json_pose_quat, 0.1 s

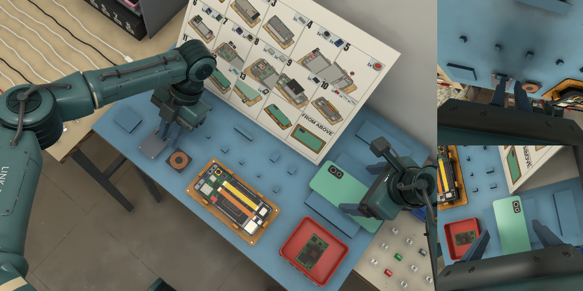R 592 -58 75, 1 34 -94, 100 0 1, 90. L 447 327 27, -51 1 -86, -1 -100 -1, 19. Base. Camera 260 39 861, 27 21 -94, 63 -78 1
{"right": {"position": [0.592, -0.058, 0.075], "rotation": [0.121, -0.697, -0.696, -0.125], "gripper": 0.090}, "left": {"position": [0.447, 0.327, 0.027], "rotation": [0.004, -0.965, 0.003, 0.262], "gripper": 0.019}, "base": [0.000, 0.000, 0.000]}

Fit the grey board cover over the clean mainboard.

{"left": {"position": [0.447, 0.326, 0.022]}}
